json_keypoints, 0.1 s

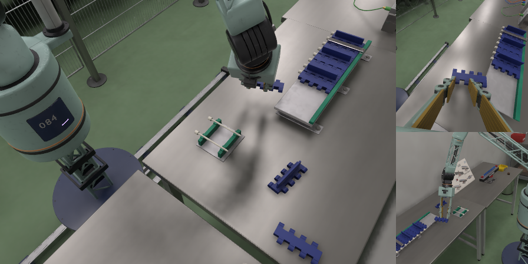R 601 501 103, -18 47 -86, 93 36 1, 43. Camera 938 -114 779, -44 41 -80, 76 64 -8
{"arm": {"points": [622.9, 444.2, 206.6, 571.9, 489.6, 103.1, 630.5, 512.6, 103.4]}}

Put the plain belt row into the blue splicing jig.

{"arm": {"points": [656.9, 460.4, 208.5, 619.7, 515.4, 105.0, 672.5, 525.3, 105.2]}}
